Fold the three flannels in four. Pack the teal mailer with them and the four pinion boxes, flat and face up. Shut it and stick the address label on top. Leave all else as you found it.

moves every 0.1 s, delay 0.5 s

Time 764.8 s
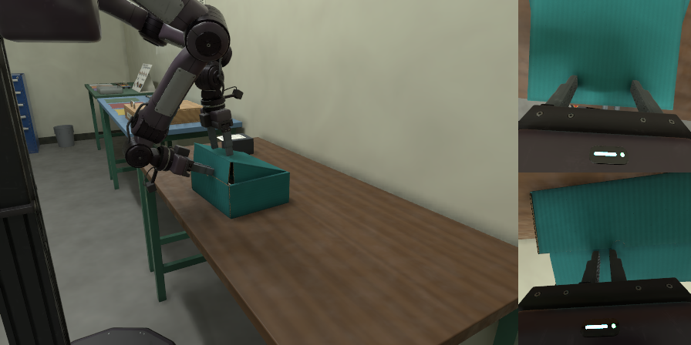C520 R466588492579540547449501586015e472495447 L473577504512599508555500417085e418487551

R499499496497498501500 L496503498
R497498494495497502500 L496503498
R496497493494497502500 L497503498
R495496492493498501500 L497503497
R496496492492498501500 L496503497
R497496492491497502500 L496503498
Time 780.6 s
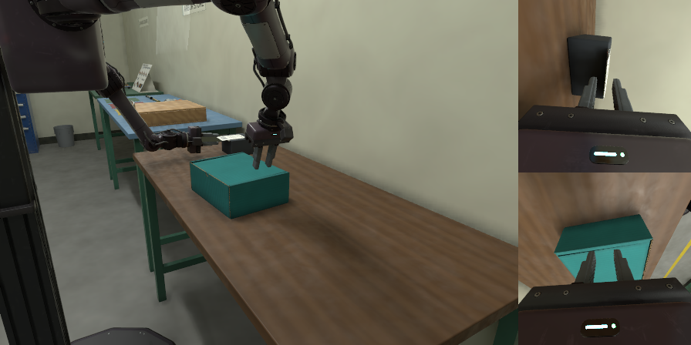C520 R503579478484594530412500452029e494478393 L456597629589509545508400504024e366530564

L502498500
L500498499500500500497
hold
hold
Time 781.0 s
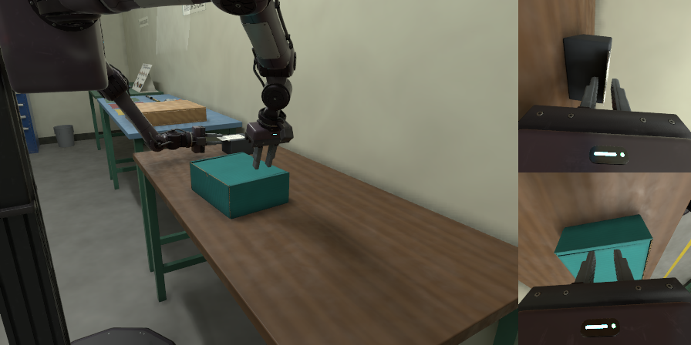C520 R503580478484594530412500452029e494478393 L459598631589509545508400504020e370532562

L499499498501500500493
hold
hold
hold
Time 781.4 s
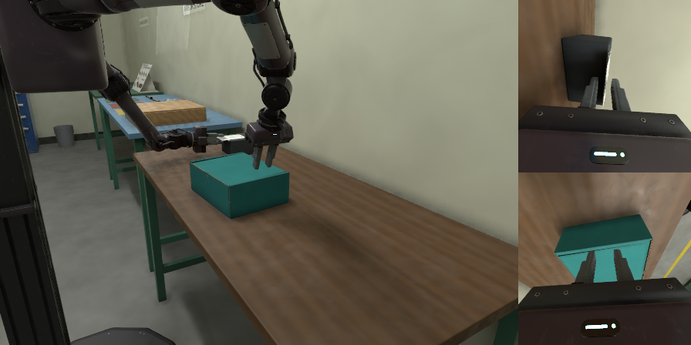C520 R503580478484594530412500452029e494478393 L460597631589509545508400504020e372532562

L500498499500500500496
hold
hold
hold
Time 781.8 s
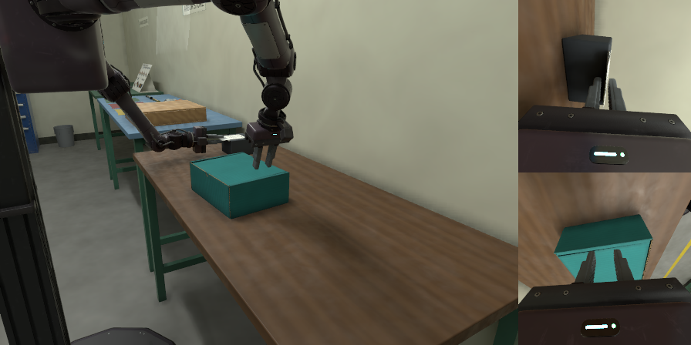C520 R503580478484594530412500452029e494478393 L460598631589509545508400504011e372533561

L499498498500500500497
hold
hold
hold
hold
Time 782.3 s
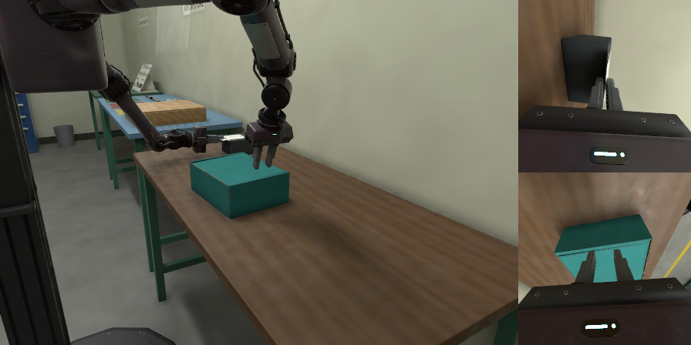C520 R503579477484594530412500452029e494478393 L460598631589509545508400504005e372533561

hold
hold
L498501498
L498500498
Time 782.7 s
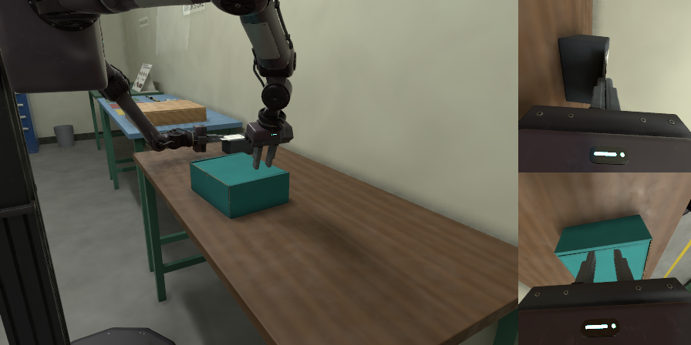C520 R503580477484594530412500452029e494478393 L460596631589508545507400503000e372532561

L497498497
L497497497
L496496497
L495495496
L494494496
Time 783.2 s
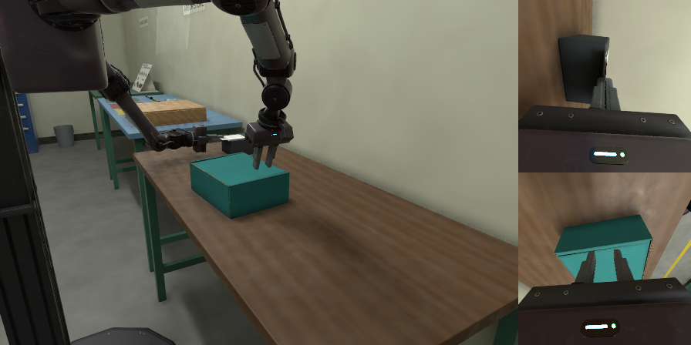C520 R503580477483594530412500452029e494478393 L460596631589508545507400503000e372532561

L495493496
L495493496
L495494497
L495494497
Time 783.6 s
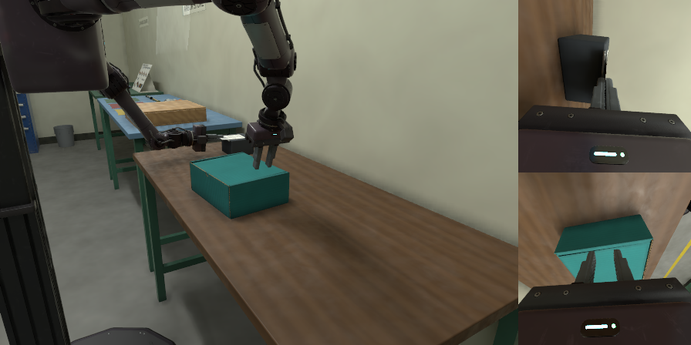C520 R503580478483594530412500452029e494478393 L460596631589509545508400504000e369530564

L495495496
L496495497
hold
hold
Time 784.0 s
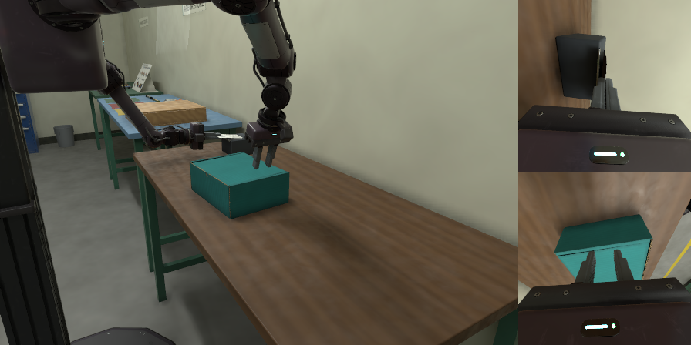C520 R503580478483594530412500452029e494478393 L457593630589509545508400504000e365527567

hold
L498495496
L496491493
L494487491
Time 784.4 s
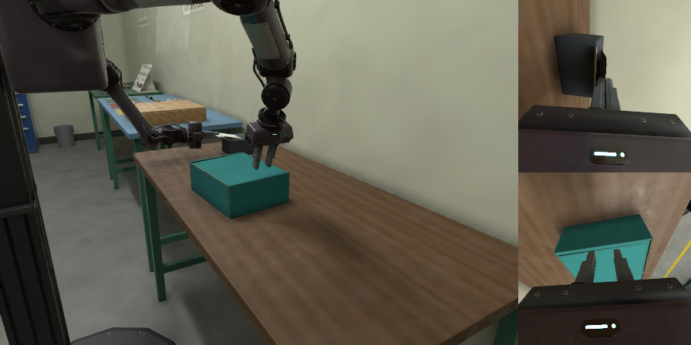C520 R503580478484594530412500452029e494478393 L456592629589509545508400504000e362525568

L493485490e490484509
L492484489
L493484488
L493485486
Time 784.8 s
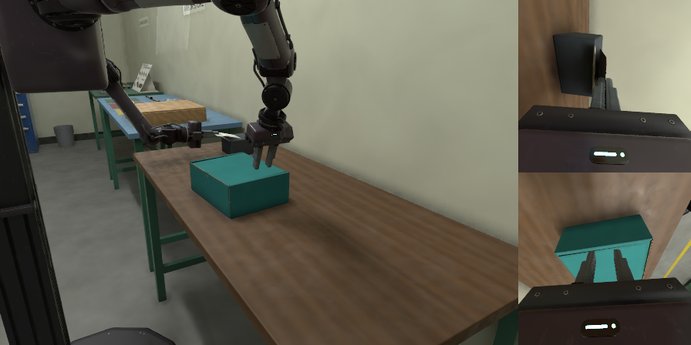C520 R503580478483594530412500452029e494478393 L456592628589509545508400504000e361524569

L493486485
L493488483
L494489480
L495489476
